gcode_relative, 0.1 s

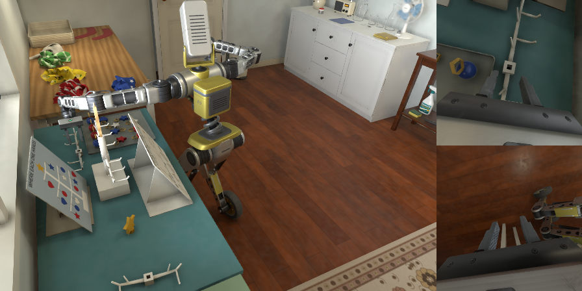R 351 -345 170, -9 -5 -99, -97 25 7, 45. L 302 602 65, -56 15 -82, 25 97 0, 46. Base. Camera -1203 947 1026, 61 -54 -58, -65 -76 2

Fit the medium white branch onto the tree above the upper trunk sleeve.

T2 G91 G1 X-5.7 Y0.8 Z-8.6
